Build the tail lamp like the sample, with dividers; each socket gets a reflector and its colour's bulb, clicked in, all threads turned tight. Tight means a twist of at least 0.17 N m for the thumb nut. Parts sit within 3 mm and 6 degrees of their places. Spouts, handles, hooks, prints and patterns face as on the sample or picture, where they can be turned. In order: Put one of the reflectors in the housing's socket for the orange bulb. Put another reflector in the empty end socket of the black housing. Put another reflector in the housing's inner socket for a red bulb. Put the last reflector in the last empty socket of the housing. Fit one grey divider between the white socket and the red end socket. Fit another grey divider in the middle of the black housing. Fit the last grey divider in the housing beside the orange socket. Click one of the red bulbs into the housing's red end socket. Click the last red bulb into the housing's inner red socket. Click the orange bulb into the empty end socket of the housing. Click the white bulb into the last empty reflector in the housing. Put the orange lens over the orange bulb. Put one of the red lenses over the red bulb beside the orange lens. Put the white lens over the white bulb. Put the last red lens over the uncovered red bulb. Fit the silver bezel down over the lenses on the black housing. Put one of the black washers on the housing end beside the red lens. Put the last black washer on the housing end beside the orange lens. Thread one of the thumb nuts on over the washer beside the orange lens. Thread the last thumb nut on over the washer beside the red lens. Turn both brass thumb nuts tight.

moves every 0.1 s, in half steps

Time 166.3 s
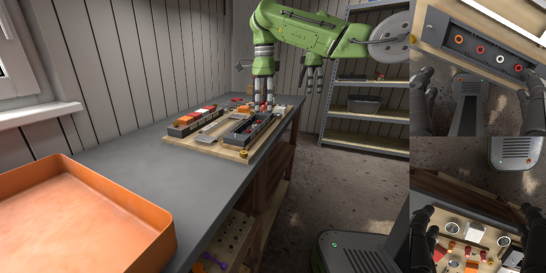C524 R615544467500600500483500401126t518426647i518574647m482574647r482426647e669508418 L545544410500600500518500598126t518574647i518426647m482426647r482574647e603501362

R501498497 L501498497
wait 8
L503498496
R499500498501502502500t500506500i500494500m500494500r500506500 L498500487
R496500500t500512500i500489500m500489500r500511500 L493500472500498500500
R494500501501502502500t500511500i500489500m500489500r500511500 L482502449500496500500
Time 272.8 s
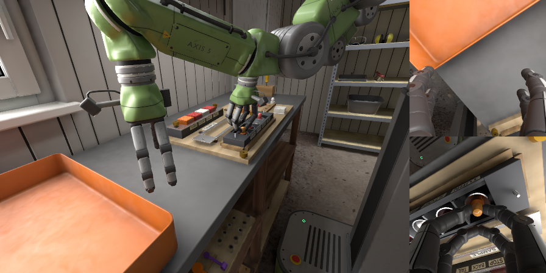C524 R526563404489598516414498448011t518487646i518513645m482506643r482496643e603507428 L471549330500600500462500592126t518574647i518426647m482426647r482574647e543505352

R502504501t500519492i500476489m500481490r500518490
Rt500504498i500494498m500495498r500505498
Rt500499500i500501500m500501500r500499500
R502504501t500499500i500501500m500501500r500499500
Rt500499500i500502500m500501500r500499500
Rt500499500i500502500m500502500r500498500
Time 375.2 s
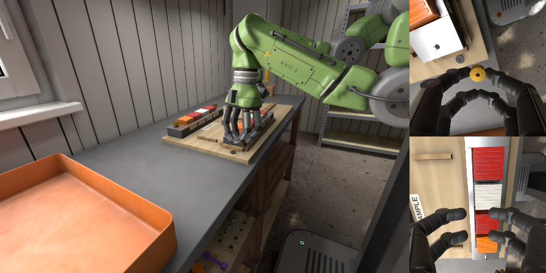C524 R537551422500600500583500445028t519478631i518522631m482522631r482477631e611509419 L519558369489599494558501418017t518516646i518483647m482495643r482506643e583524331

L485480514
L485478514
L487478512
L488478511501500498500
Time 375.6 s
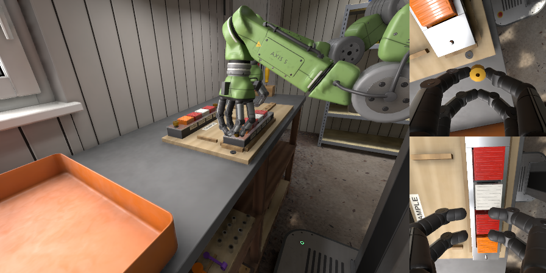C524 R537551422500600500583500445028t519478631i518522631m482522631r482477631e611509419 L515553372490599493558500418017t518516646i518483647m482495643r482506643e578522334

L467482527
L433490548
R495502493 L408496545501500498500
R489506482 L400498522
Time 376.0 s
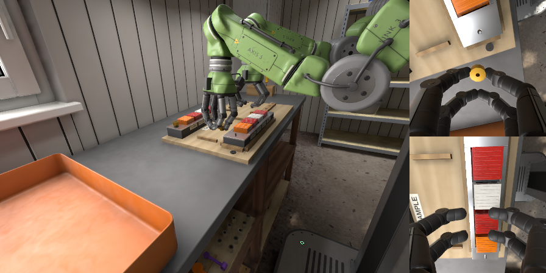C524 R537550422500600500583500445028t519478631i518522631m482522631r482477631e611509419 L505551379491599494558500418017t518516646i518483647m482495643r482506643e566519343

R481510460 L405496482503500500500
R474514435 L420496439504500498500
R465514415 L441496409505500497500
R459518404 L460496397504500495500
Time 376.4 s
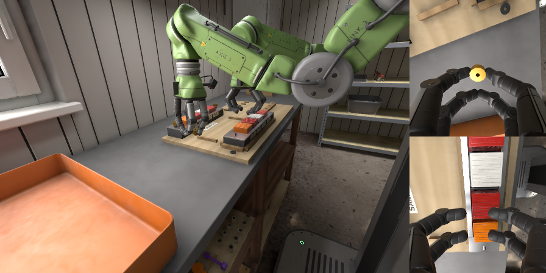C524 R531554409500600500583500445028t519478631i518522631m482522631r482477631e605510416 L485551370495600496558500418017t518516646i518483647m482495643r482506643e554517345

R456520401 L471496393504502495500
R454520403 L478498394504502495500
R456522404 L483500401504500495500
R456524407 L489502411501500496500
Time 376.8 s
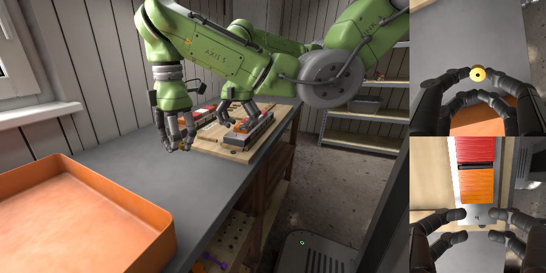C524 R520559387501600501583500445028t519478631i518522631m482522631r482477631e594508407 L479551347499600500557501418017t518516646i518483647m482495643r482506643e551516338

R465534425499500502500 L494508439500500497500
R478548446 L499516473
R489548472 L502514494
R498536493 Le511480499
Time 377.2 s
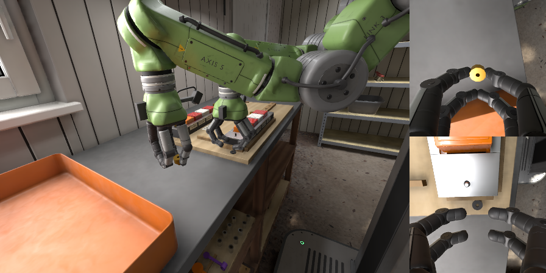C524 R514568375501600501583500445028t519478631i518522631m482522631r482477631e587506401 L478554338501600501557500418017t518516646i518483647m482495643r482506643e551516336

R502522501
hold
Le508478499
Le508478499
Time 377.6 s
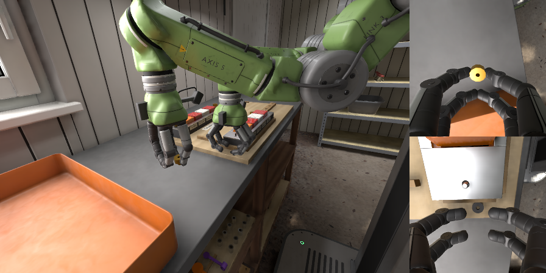C524 R514571375500600500583500445028t519478631i518522631m482522631r482477631e587506401 L478554339500600500557500418017t518516646i518483647m482495643r482506643e551516336

hold
hold
R504506501
R504514501
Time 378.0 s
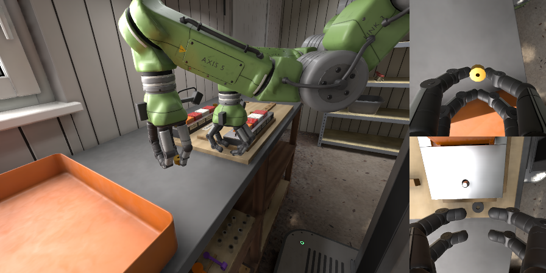C524 R514572375500600500583500445028t519478631i518522631m482522631r482477631e587506401 L478554338500600500557500418017t518516646i518483647m482495643r482506643e551516336

R503516500
R503514500
R503508500
hold
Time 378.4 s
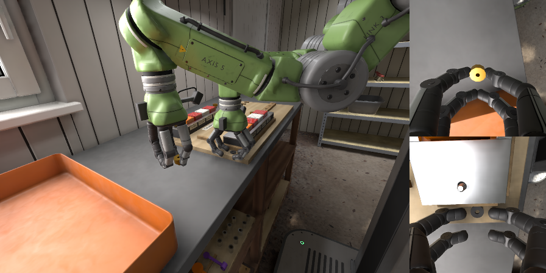C524 R514575375500600500583500445028t519478631i518522631m482522631r482477631e587507401 L478554338500600500557500418017t518516646i518483647m482495643r482506643e551516336

hold
hold
Rt500504500i500495500m500495500r500505500
hold
Rt500504500i500495500m500495500r500505500
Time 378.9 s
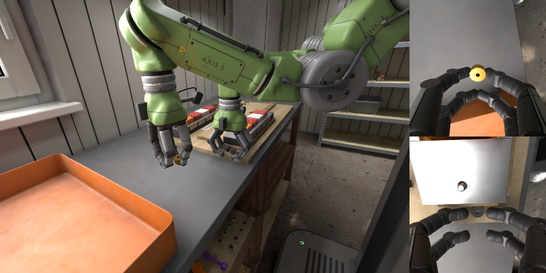C524 R514575375500600500583500445021t519481631i518518631m482519631r482481631e587507401 L478554338500600500557500418017t518516646i518483647m482495643r482506643e551516336

Rt500503500i500495500m500495500r500505500
Rt500503500i500495500m500495500r500505500
Rt500503500i500495500m500495500r500505500
Rt500503500i500495500m500495500r500505500
